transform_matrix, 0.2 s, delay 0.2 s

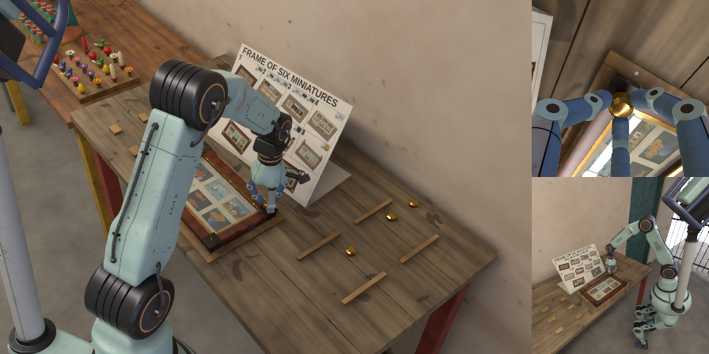R 442 -63 64, 0 1 -100, -88 47 1, 21, tips 0 -18 147, 17 10 146, -16 9 146. Base. Camera -453 -441 1075, 67 29 -69, 41 -91 1
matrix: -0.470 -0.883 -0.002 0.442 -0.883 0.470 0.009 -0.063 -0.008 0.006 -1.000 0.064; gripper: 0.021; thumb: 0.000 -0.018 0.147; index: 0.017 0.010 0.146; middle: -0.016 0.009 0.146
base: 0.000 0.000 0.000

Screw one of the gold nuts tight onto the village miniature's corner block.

matrix: -0.470 -0.883 0.000 0.442 -0.883 0.470 0.009 -0.063 -0.008 0.004 -1.000 0.057; gripper: 0.007; thumb: 0.000 -0.013 0.144; index: 0.011 0.005 0.143; middle: -0.009 0.005 0.143
